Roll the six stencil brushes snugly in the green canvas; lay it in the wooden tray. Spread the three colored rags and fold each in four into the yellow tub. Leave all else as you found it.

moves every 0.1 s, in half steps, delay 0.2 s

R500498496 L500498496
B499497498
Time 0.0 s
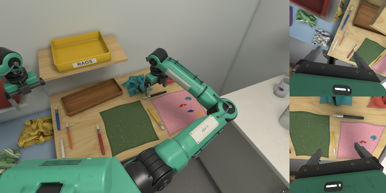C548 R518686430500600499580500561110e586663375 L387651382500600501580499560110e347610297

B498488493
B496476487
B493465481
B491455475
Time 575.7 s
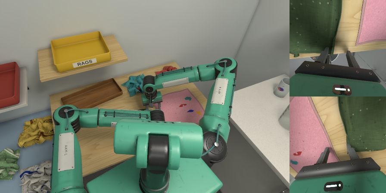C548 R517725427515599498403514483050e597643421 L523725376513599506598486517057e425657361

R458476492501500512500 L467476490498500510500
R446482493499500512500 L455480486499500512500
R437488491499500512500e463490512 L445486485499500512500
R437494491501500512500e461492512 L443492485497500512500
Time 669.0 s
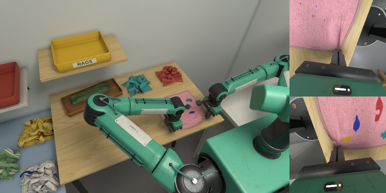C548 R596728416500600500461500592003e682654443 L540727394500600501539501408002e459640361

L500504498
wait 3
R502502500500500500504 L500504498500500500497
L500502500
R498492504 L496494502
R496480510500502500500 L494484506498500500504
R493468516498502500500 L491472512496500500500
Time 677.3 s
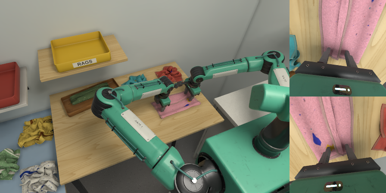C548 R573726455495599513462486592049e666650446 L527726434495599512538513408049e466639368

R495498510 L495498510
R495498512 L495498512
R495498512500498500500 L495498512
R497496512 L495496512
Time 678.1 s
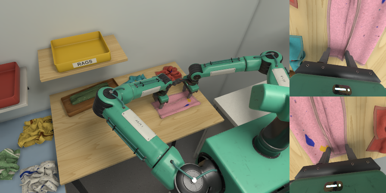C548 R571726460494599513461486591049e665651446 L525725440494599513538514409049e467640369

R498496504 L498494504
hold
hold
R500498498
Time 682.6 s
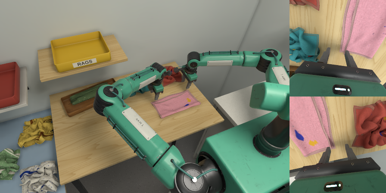C548 R570717472496599510461490592049e662648447 L518716449496599510538511408049e468637370

R497520476504502502500 L517520485e506504508
R495526474504502502500 L519526483502500502500e508506510
R493530476502500502500 L515528485502500502500e506512510
R495528482502500502500 L509528488502500502500e504514508
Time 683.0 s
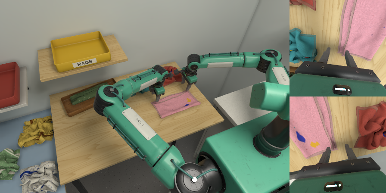C548 R569719469496599511462488592049e662649447 L520719447495599511538512408049e468638370

R495522486 L508524492
R498516490 L506516496
L502506498
L500500498
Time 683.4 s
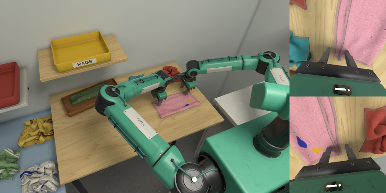C548 R568725466495599513462486592049e661652447 L523725445494599512538514408049e469639371

R500498498
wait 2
R500498500 L500498502
R498498504 L498498504
R498498504 L496498506
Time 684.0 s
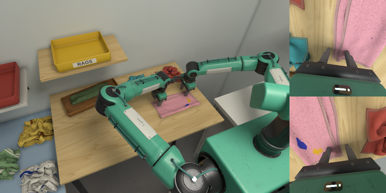C548 R568727465495599513462486592049e661652447 L523726445494599512538514408049e469640372

R498498504 L496498506
R498498504 L498498506
R498498504 L498498506
R498498504 L498498506
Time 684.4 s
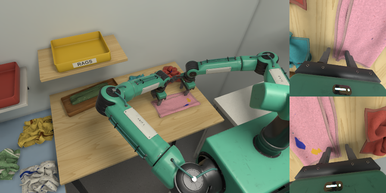C548 R567727466495599513463486592049e661653447 L522726446494599512538514409049e469640372

R498498504 L496498506
R498498502 L496498506
R498498502 L498498504
L498498502
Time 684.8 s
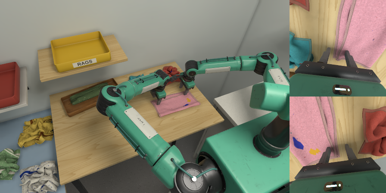C548 R567727468495599513463486592049e660653447 L522726448494599512538514408049e470641373

hold
R500498498
hold
L502496498500500500506
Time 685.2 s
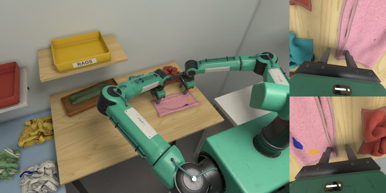C548 R566727468495599513462486592049e660653447 L521726449494599512538514408049e470641373

R502490498 L506480498498496498500
R506480498 L510464500496490498500
R510472498 L516456499496484496500
R512468499 L522458497494478496500
R514466499 L522470497496470496500e517486511
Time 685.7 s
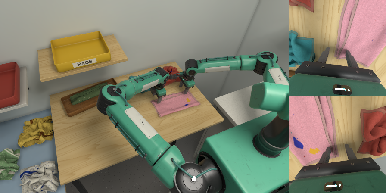C548 R567725468495599513463486592049e660652447 L522722449495599511541512410055e470640373

R516466499 L522484497498466496500e517488511
R518472499500498500500 L524490495498464496500
R518474499 L524490493498464496500
R520476499498500502500 L524492493498464498500
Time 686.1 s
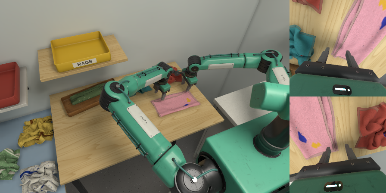C548 R569718469494599513463486592049e664649446 L527716449496600507559508420055e473636375

R524478499498500504500 L524492491498464498500
R528480501496500504500 L526492491498464498500
R530480501 L526494491498464496500e517492511
R530480501498500502500 L526496491500464496500e514494509
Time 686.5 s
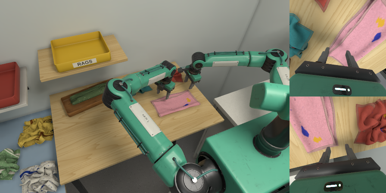C548 R574713469493599512462486591049e669647446 L532715448497600504579505439055e476635377

R530482501498498502500 L524496491500464498500e515500511
R532482500496498502500 L524496491498464498500e512500509
R534482498496500504500 L524496493498464496500e512500509
R534484498 L522498493498466496500e512496507
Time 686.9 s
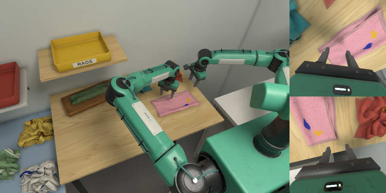C548 R580710469491599510462487592049e676647444 L538714446498600502593503462055e479633378

R532484498498500502500 L522498491498464498500e514498509
R530482497496500502500 L522500491500464498500e515502511
R530482495496500504500 L524506493500464498500e514498509
R530482493 L524510493500464500500e519500513
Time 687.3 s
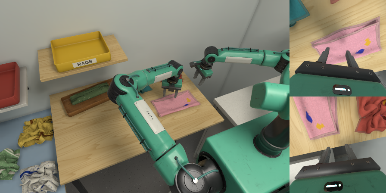C548 R588706470488599508462488592049e684646442 L543714445500600500599500489055e481632380

R530484491498498502500 L524512493500464500500
R527484489496500502500 L520518493500464500500
R525484487 L514522493500466500500
R525484485498500502500 L508528496502474500500
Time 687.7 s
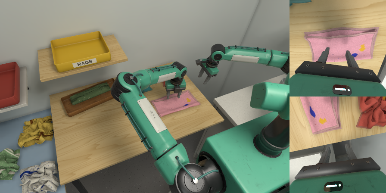C548 R594703469486599505462489592049e691646439 L548716444500600500599500516055e484631382

R523484485 L502534496502484500500
R517488487e516492491 L500534496
R512492491498500500500 L500530496500498500500e506516508
L498516498
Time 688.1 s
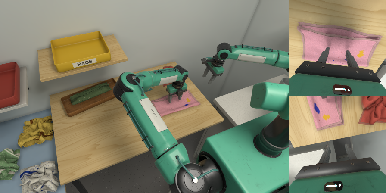C548 R600700466484599504462490592049e698646436 L550722444500600501594500535055e486634384

L500504498
R500498496
hold
hold
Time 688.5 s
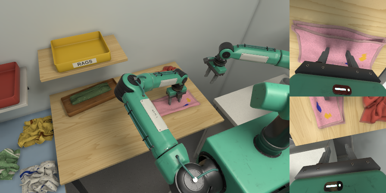C548 R602699465484599503462491592049e699645435 L550727444500600500593500536055e487636384

L498498498
L496498498
hold
hold
hold
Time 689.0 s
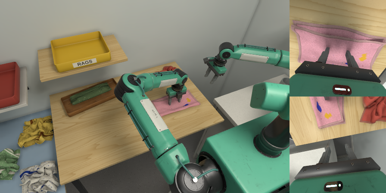C548 R602699465484599503462491592049e699645435 L550727444500600500593500536055e487636384

L498500496
L498502496
L498504498
L500504498
L500504498
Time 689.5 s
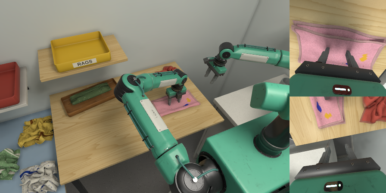C548 R602699465484599503462491592049e699645435 L550727443500600500593500536055e486636384

hold
hold
L500506498
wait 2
L500504498500500500497
hold
L498504496500500500497
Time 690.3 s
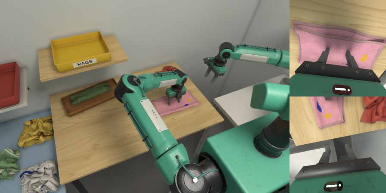C548 R602699465484599503462491592049e699645435 L550727444500600500593500536055e487636384

L498504496
L498502496500500500497
hold
L498504496500500500497
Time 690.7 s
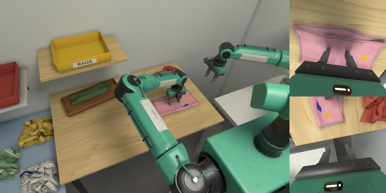C548 R602699465484599503462491592049e699645435 L550727444500600501593500536047e487636384

hold
L500504496500500500497
hold
L500502498500500500497
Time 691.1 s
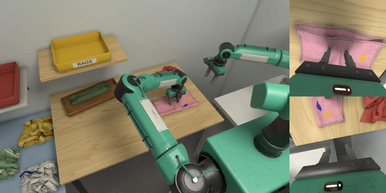C548 R602699465484599503462491592049e699645435 L550727444500600501593500536042e486636384

hold
L498504496500500500497
hold
L498504496500500500497
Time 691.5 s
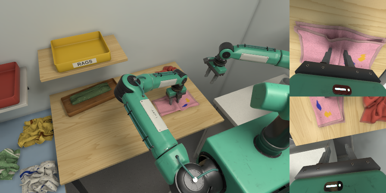C548 R602699465484599503462491592049e699645435 L550727444500600501593500536036e487636384

hold
L498502496500500500497
hold
L500504498500500500497
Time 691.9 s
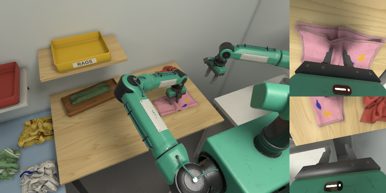C548 R602699465484599503462491592049e699645435 L550727444500600501593500536031e486636384

hold
L498504496500500500497
hold
L498502496500500500497
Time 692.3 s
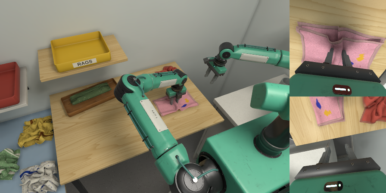C548 R602699465484599503462491592049e699645435 L550727444500600501593500536026e486637384

hold
L500504498500500500497
hold
L500504496500500500497
